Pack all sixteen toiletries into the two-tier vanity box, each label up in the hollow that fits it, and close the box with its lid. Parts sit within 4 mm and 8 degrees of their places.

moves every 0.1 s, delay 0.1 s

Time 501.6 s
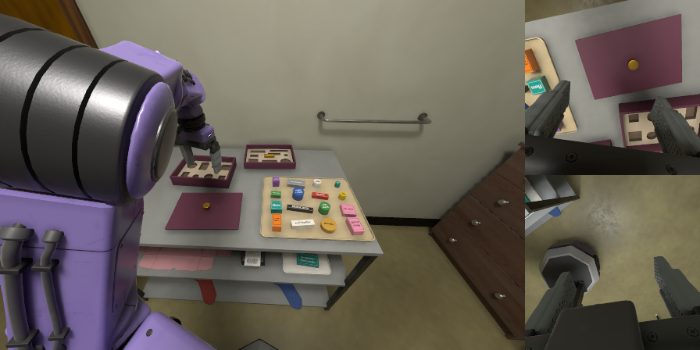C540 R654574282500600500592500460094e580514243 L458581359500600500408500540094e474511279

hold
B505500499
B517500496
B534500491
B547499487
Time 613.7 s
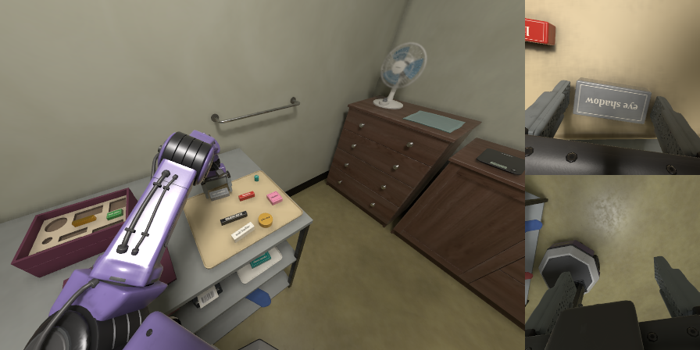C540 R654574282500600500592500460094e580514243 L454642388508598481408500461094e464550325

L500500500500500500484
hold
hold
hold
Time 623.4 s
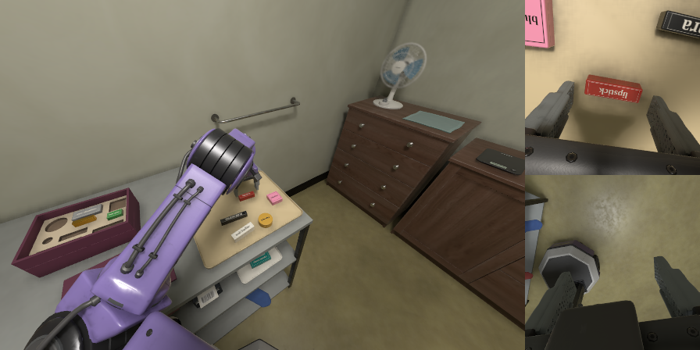C540 R654574282500600500592500460094e580514243 L485637387500600500409500457085e485543312

L499516500
L500511500
hold
hold
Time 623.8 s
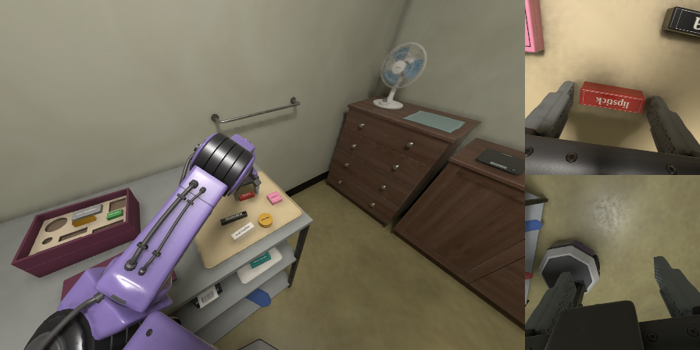C540 R654574282500600500592500460094e580514243 L485643386500600500409500458085e485545314

hold
L500500500500500500481
hold
hold
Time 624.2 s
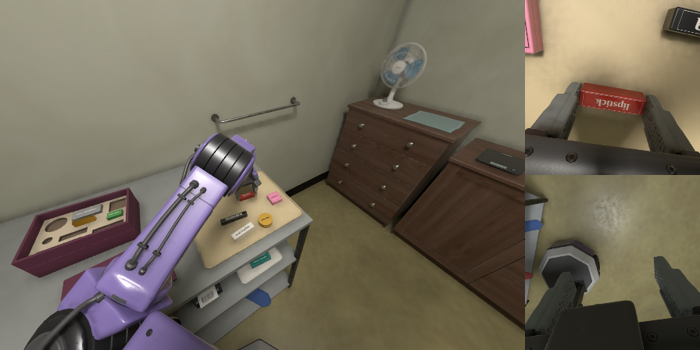C540 R654574282500600500592500460094e580514243 L485643386500600500409500458071e485546314

hold
L500498500
L500489500
L500476500
L500459500
L498446499
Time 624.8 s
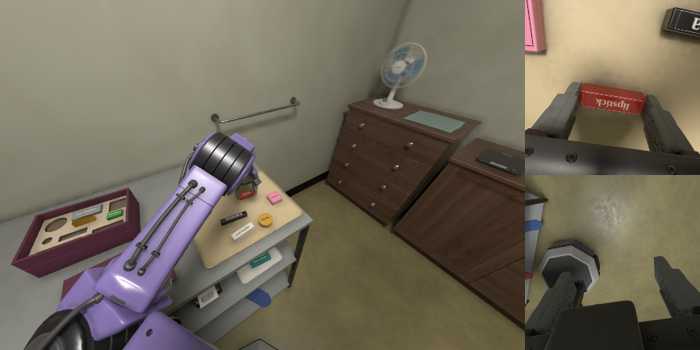C540 R654574282500600500592500460094e580514243 L485640386500600500409500458071e485544313

L489441496
L476444490500499500500e483464482
L459458483e480465482
L445473478
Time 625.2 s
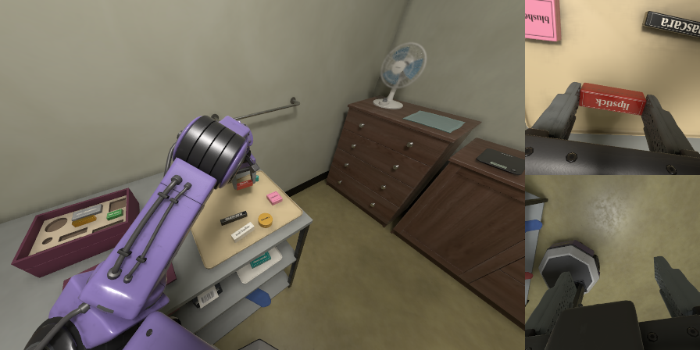C540 R654575282500600500592500460094e580514243 L482623385500600500409500458071e482534308

L436486474499499500500
L432493473
L431496472
L431497472500499501500
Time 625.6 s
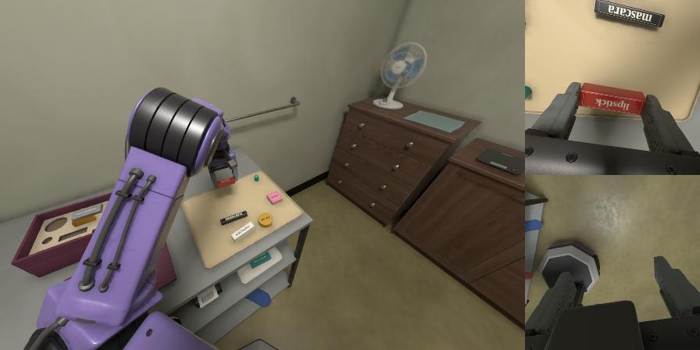C540 R654574282500600500592500460094e580514243 L464615378500600500410500457071e475524303

L431498472500498501500e480486493
L431498472e481489495
L431497472e478491497
L431497472499499500500e473491497
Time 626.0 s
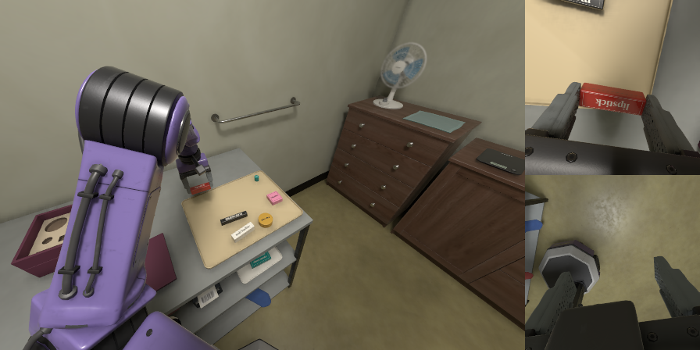C540 R654574282500600500592500460094e580514243 L438615368500600500411500455071e465518300

L431497472
L431498472500499500500
L431498472500499501500
L431497472500499501500
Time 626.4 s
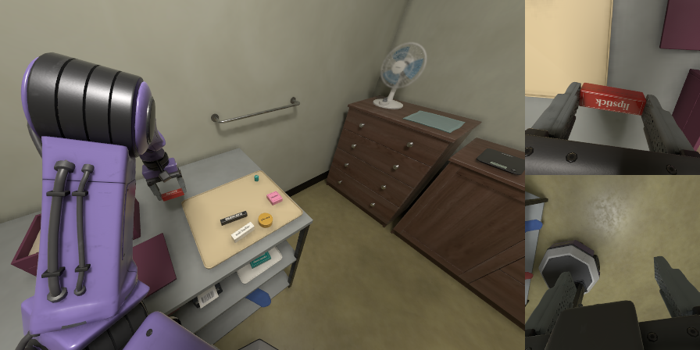C540 R654574282500600500592500460094e580514243 L419614360501600500411501455071e457516299

L431497473
L431497473500499501500
L431497473
L431497472500498501500e463504499
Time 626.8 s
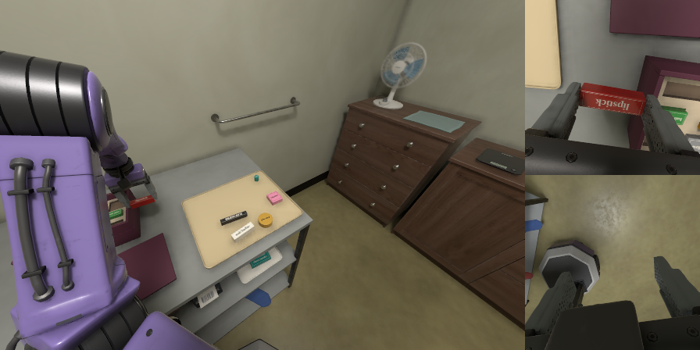C540 R654574282500600500592500460094e580514243 L396613351500600500411500454071e445515298

L431497472e463507501
L431498472e465511504
L431498473500499500500e467515509
L432500473e465518508
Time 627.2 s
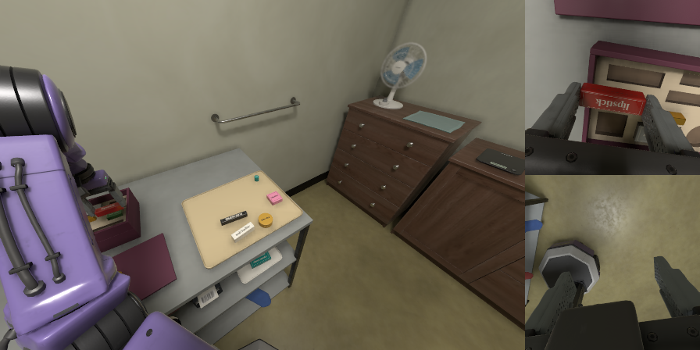C540 R654574282500600500592500460094e580514243 L371612341500600500412500452071e430518299

L436503475500499501500e464520506
L443508477e468522508
L457513483500499501500e475520509
L472516488
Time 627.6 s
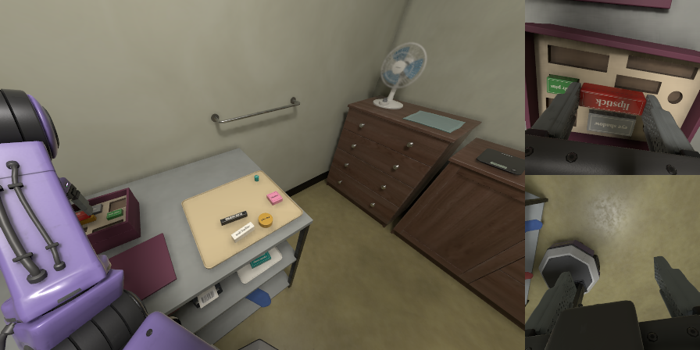C540 R654574282500600500592500460094e580514243 L351613333501600500413501452071e419524301

L485512495
L494507498
hold
hold
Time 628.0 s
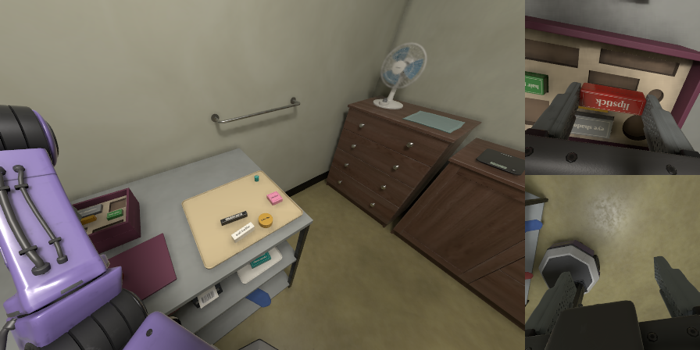C540 R654575282500600500592500460094e580514243 L346618331500600500413500451071e416527302

L501509500
L500518499
L500524499
L500523499
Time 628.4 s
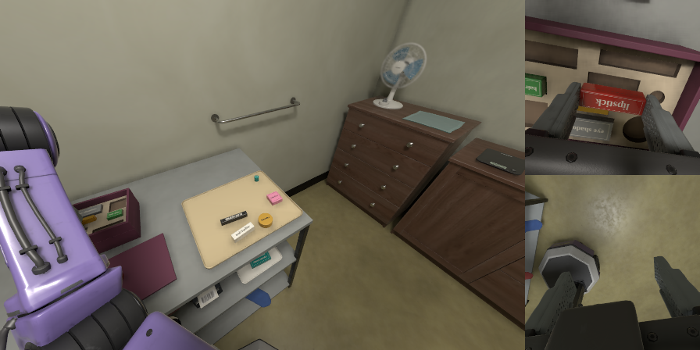C540 R654575282500600500592500460094e580514243 L346620331500600500413500451071e415528303

L500518500
L501514500
hold
L500504500
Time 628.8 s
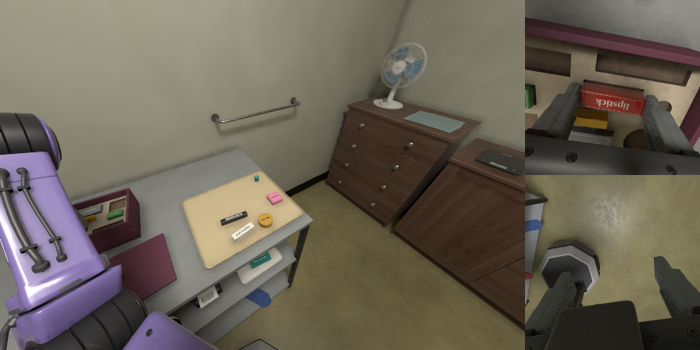C540 R654575282500600500592500460094e580514243 L346627331500600500413500451071e413530304

hold
hold
hold
L500503500
L500505500500500500511
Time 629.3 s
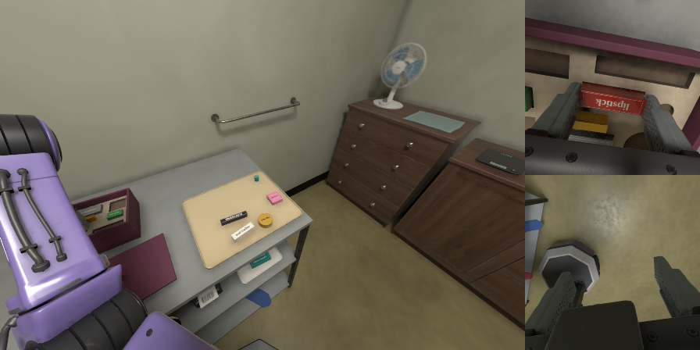C540 R654575282500600500592500460094e580514243 L346628331500600500413500451071e413531304

L500506500
L500502500
L500491500
L502479500500499500500
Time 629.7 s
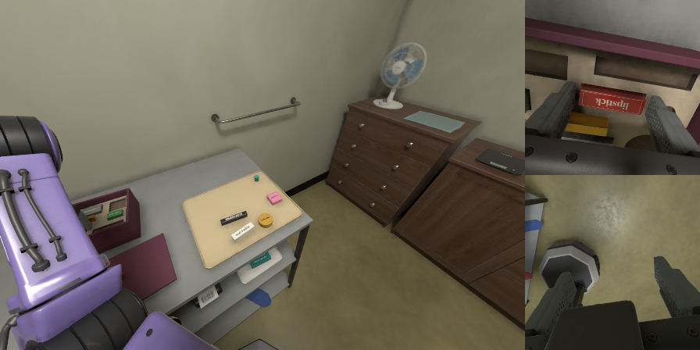C540 R654575282500600500592500460094e580514243 L346629331500600500413500451082e413531304

L511468505499495500500
L523464511498490499460
L539470520497485498460
L551480528497481498465
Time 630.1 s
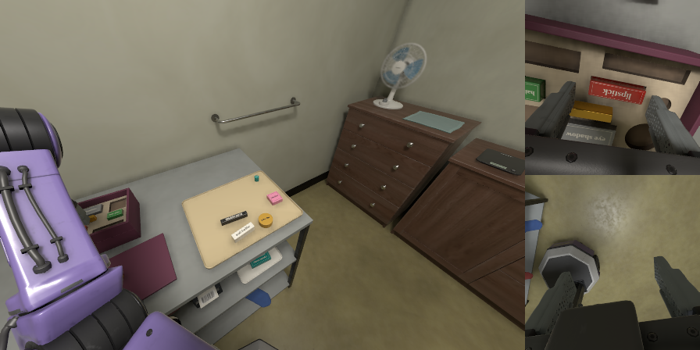C540 R654574282500600500592500460094e580514243 L350619333501600499416500446057e420526304

L559491533497479497500e543495515
L562497534497479497500
L564501534497479496500
L564502534497478496500
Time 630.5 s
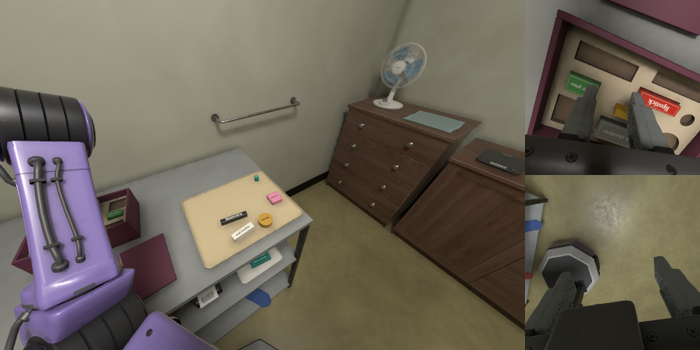C540 R654574282500600500592500460094e580514243 L368616343503600496431500428037e434524308

L564502535497478496500
L564502535497478496500
L564501536498478495500
L564501536499478495500e530504506
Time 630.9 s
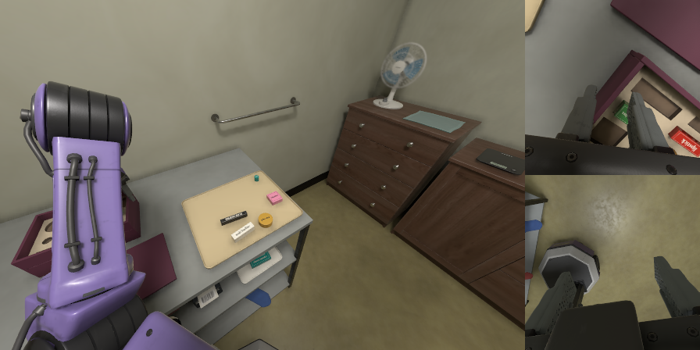C540 R654574282500600500592500460094e580514243 L389616354508599494450499413037e445525311

L564501535499479495500
L564502535499479495500
L564502535499479495500
L564501536499478495500
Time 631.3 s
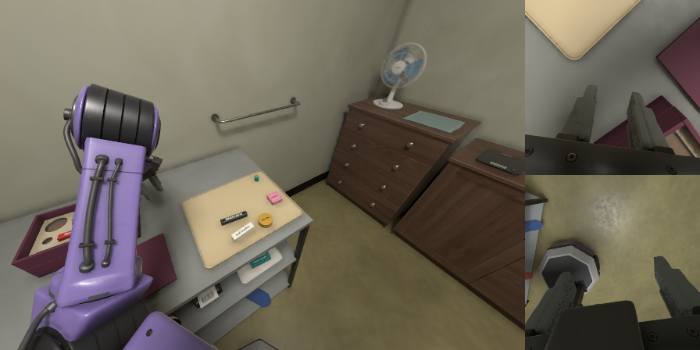C540 R654574282500600500592500460094e580514243 L407617364514599495470500405037e452526312

L564501536500478495500
L564501536500478495500e523509503
L564501537500478495500e523511504
L564501537500478495500
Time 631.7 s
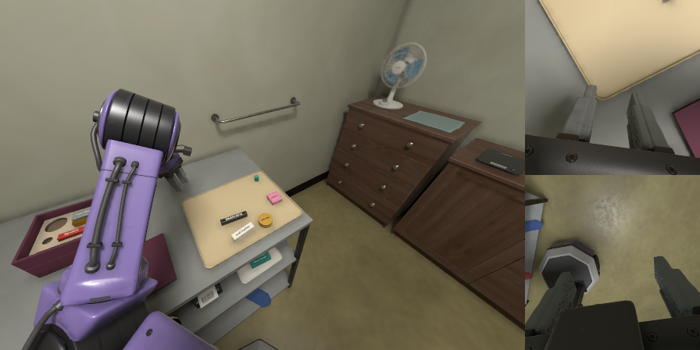C540 R654574282500600500592500460094e580514243 L428617376519598499494500400037e459528313

L563501537501478495500
L563501536501478496500
L563501537502479496500
L563501537502479496500e522517505
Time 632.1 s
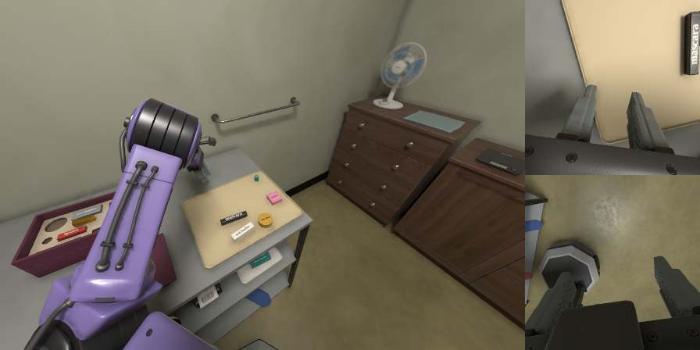C540 R654574282500600500592500460094e580514243 L451618389524597505522500402037e467533315

L563501537502479495500e522519505
L563501537502478495500
L563502537503478495500
L562503537503478496500
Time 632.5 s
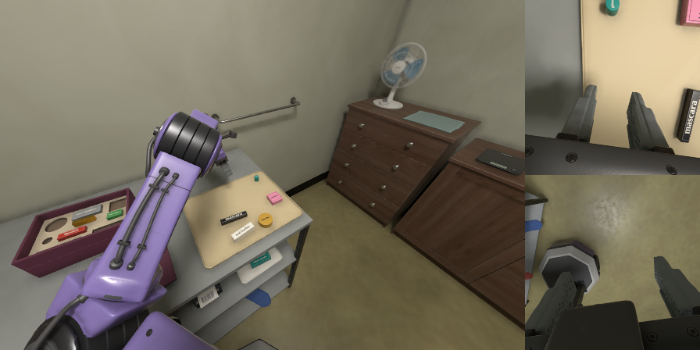C540 R654575282500600500592500460094e580514243 L469618400526596511541500409037e473538316

L561506537503478496500
L558512536503478497500
L545524528503480497500
L530535520504482497500
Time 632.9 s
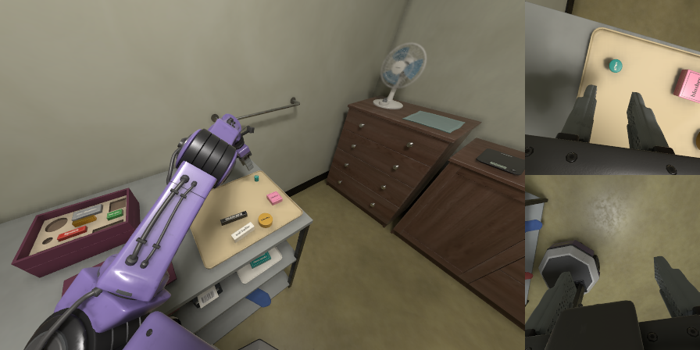C540 R654575282500600500592500460094e580514243 L489620412526594520562499422037e477547319

L514537511503487498500e512526503
L504531505503491499500
L500519502
hold
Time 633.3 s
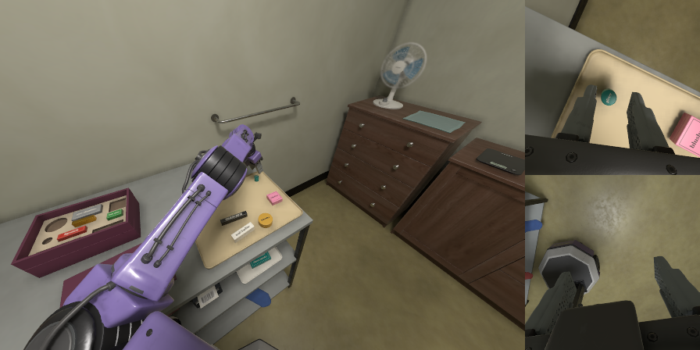C540 R654575282500600500592500460094e580514243 L497631417524593527575500433037e481557321

L499503501
L499501500
hold
hold
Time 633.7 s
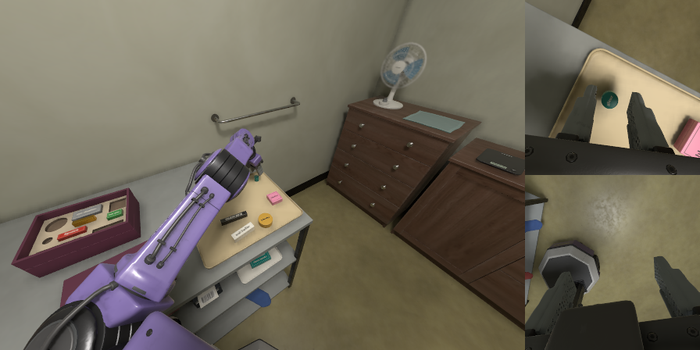C540 R654574282500600500592500460094e580514243 L497633417524593529576501435037e482558321

hold
L500508500
L499516499
L499522499
L499522500
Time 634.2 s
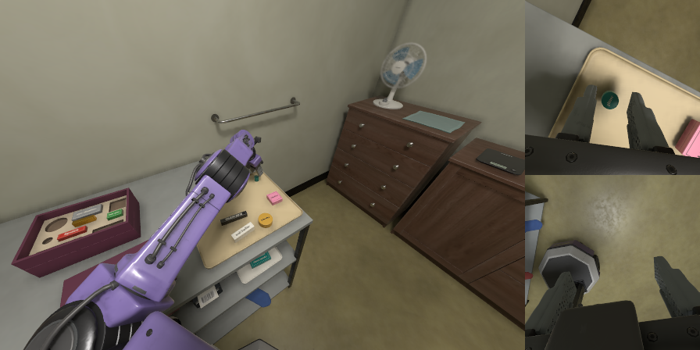C540 R654575282500600500592500460094e580514243 L497635417524593529576501435037e482559321

L499516500
L500511500
hold
L500502500
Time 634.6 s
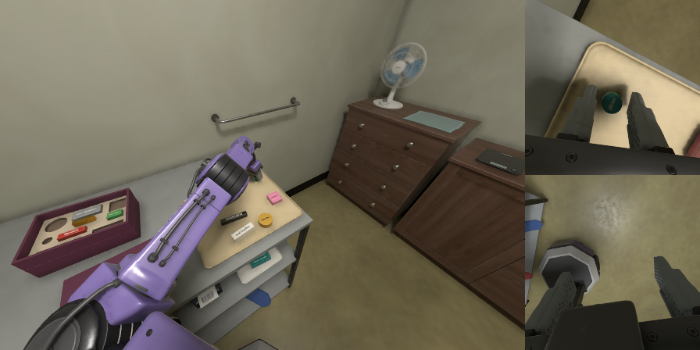C540 R654574282500600500592500460094e580514243 L496641417524593529576501435037e482561322

hold
L500500500500500499480
hold
hold
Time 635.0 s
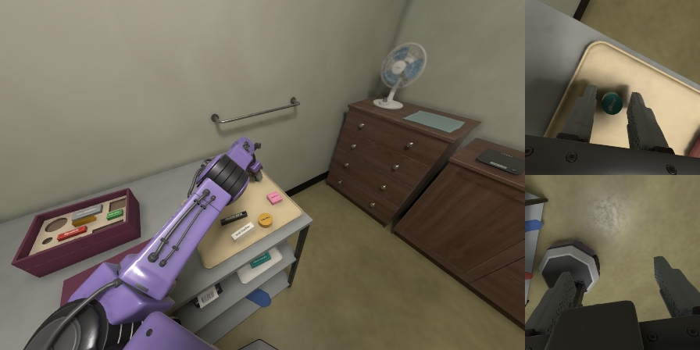C540 R654575282500600500592500460094e580514243 L496642417524593529576500435022e481562322

hold
L500498500
L500489500
L500477500
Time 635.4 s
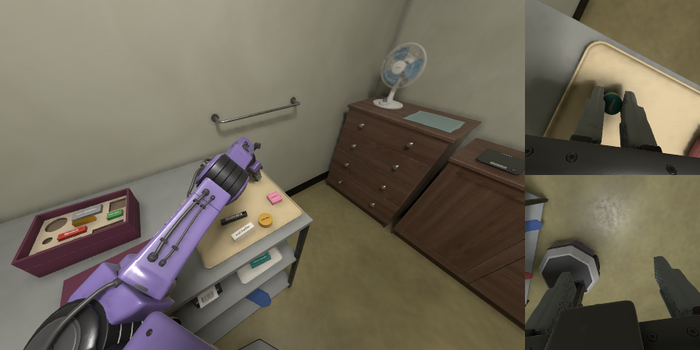C540 R654575282500600500592500460094e580514243 L496642417525593529576500435022e481562322

L500461500
L499450499
L492443495
L482444490e500465486
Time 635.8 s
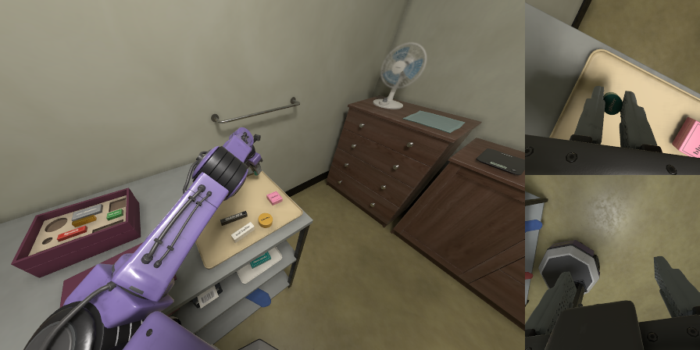C540 R654575282500600500592500460094e580514243 L496627417525592529576500435022e481553320

L466456481499501501500
L452471474
L443485468
L438493466
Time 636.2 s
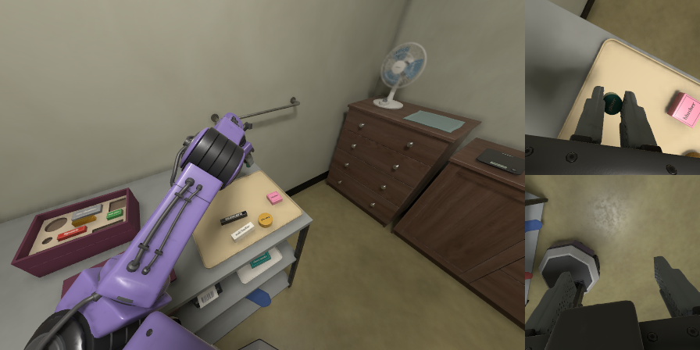C540 R654574282500600500592500460094e580514243 L485615411524593529575500434022e481544316

L437497465500501500500e487470486
L436498465e485474488
L437499465e483477490
L436499464e479479492
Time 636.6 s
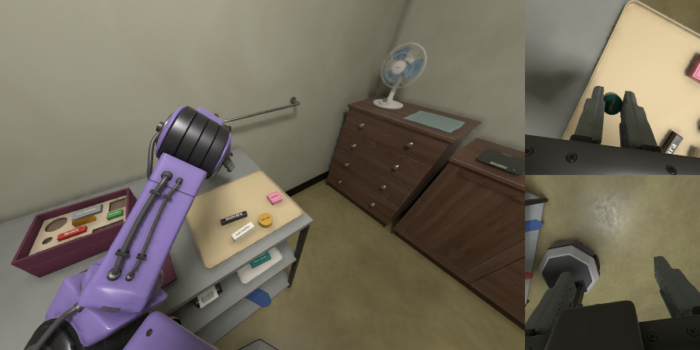C540 R654574282500600500592500460094e580514243 L465614400525592529575501434022e477533311

L436499464499501500500e477481493
L436499465e475483495
L437499465e474485496
L437498466e472487496
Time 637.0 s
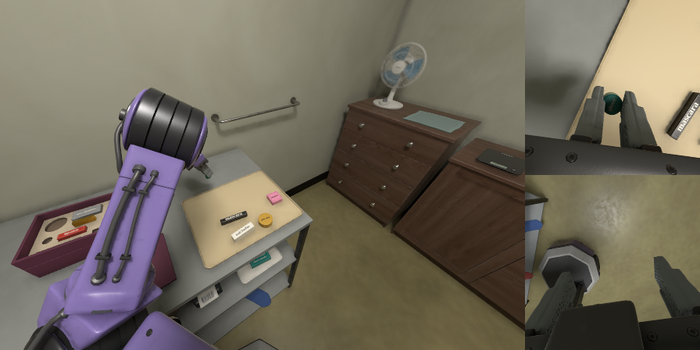C540 R654574282500600500592500460094e580514243 L442613387525593528574500433022e468525308

L437498465e471488496
L437498465e470490497
L437498465500501501500e468492498
L437499465e467494498
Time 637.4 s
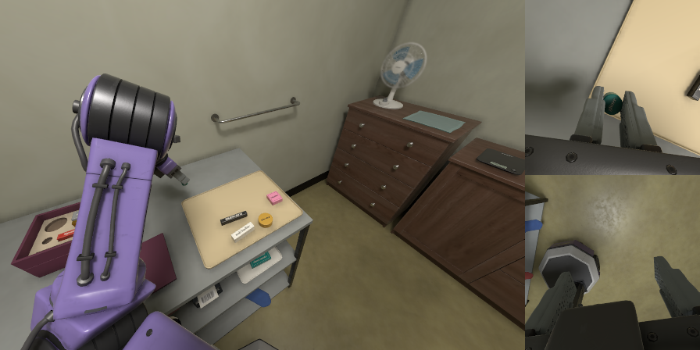C540 R654574282500600500592500460094e580514243 L424612378525593528574500433022e460522307

L438499465e465495498
L438498465499501500500e464497499
L438498465e463499499
L437498466e462501498
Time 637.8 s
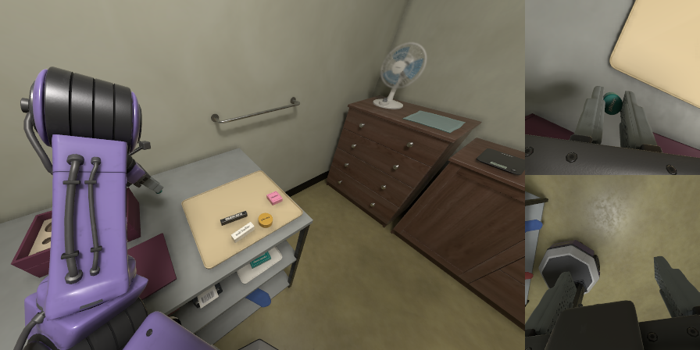C540 R654574282500600500592500460094e580514243 L404612366526593528573500432022e449520306

L437498466e461503497
L438498466e460504496
L438498465e459506494
L437498465500501501500e458508493
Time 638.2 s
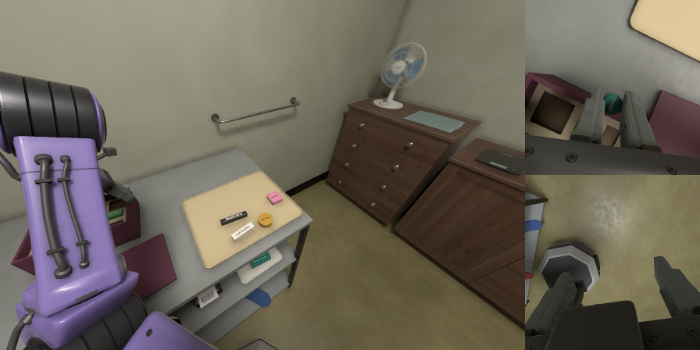C540 R654574282500600500592500460094e580514243 L381611354526593527573500432022e433521305

L437499465e456511492
L437499465e456513491
L438499465e455516489
L438498465e457521492
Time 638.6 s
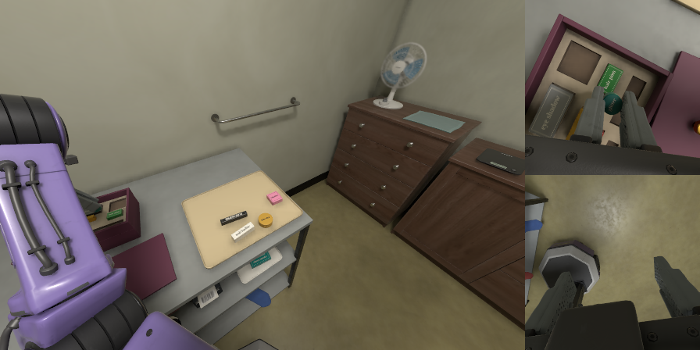C540 R654574282500600500592500460094e580514243 L363611344526593527572500431022e422524302

L438499466500501500500e458527495
L439501466e459533497
L443505468e460536496
L449510472e464537495
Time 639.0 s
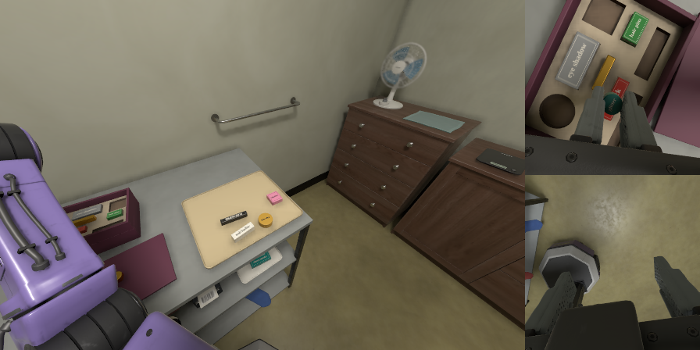C540 R654574282500600500592500460094e580514243 L343610333527593527572500430022e408532300

L463514480e472531496
L476516487
L488513494
L495507497
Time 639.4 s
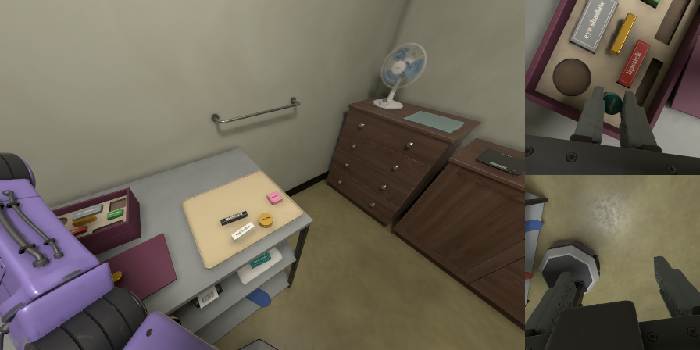C540 R654574282500600500592500460094e580514243 L331615326527593527571500430022e396544298

hold
hold
hold
L500509500
L500518499
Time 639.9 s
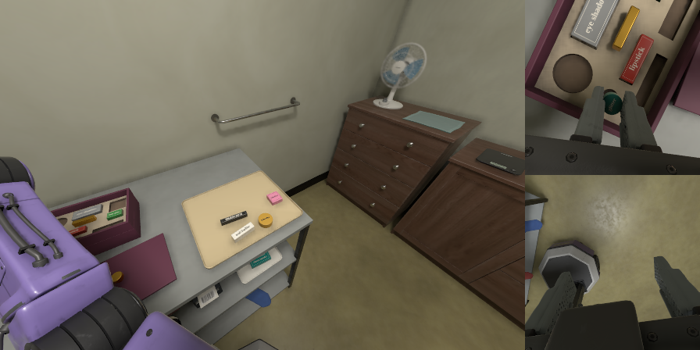C540 R654575282500600500592500460094e580514243 L330616326526593527572500430022e396544298

L500524499
L500523500
L501519500
L501514499
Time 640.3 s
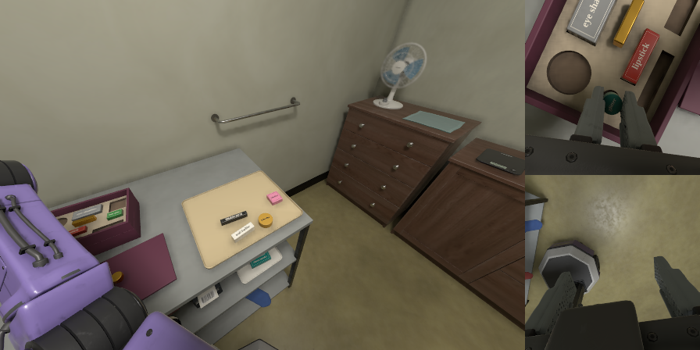C540 R654574282500600500592500460094e580514243 L330622326526593527572500430022e395546299

L501508500
L500504500
hold
hold
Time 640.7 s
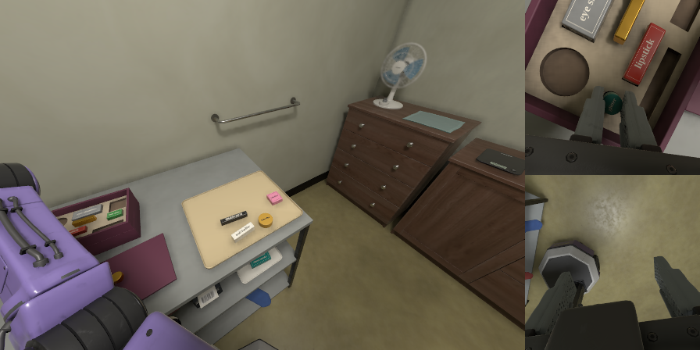C540 R654575282500600500592500460094e580514243 L330626326526593527572500430022e394548299

hold
L500502500
L500505500500500500511
L500505500
L500504500
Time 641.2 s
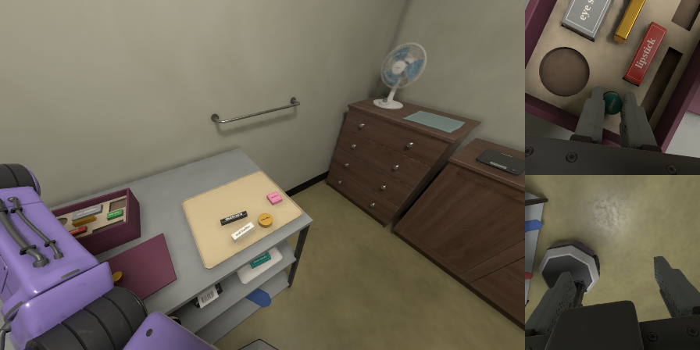C540 R654575282500600500592500460094e580514243 L330627326526593527572500430023e394548299

hold
L500499500
L500489500
L502477500500501500500
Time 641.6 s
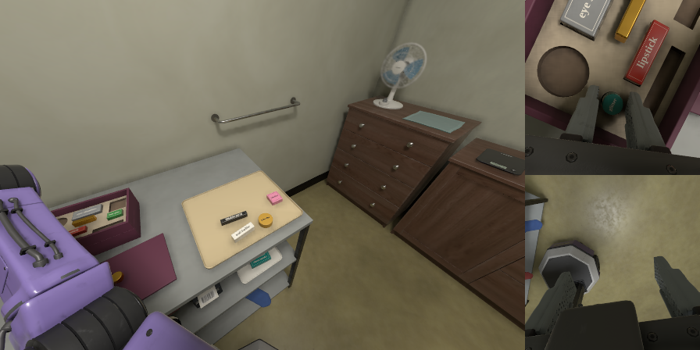C540 R654575282500600500592500460094e580514243 L330628326526593527572500430033e394549299

L510466503500504500500
L522461506500507501534e522473507
L540467511499512501500e535469515
L555478516499515501500e546468521
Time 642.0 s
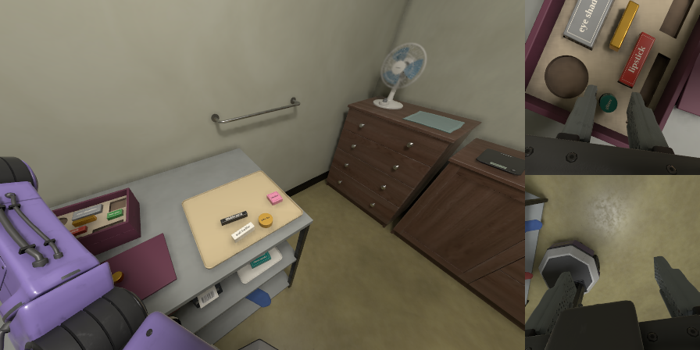C540 R654574282500600500592500460094e580514243 L333619327527593526569500428052e397543299

L566490519499518501500e552471523
L570497521499519501500e554475522
L571501520498519501500e555479520
L571502520498519501500e555483516
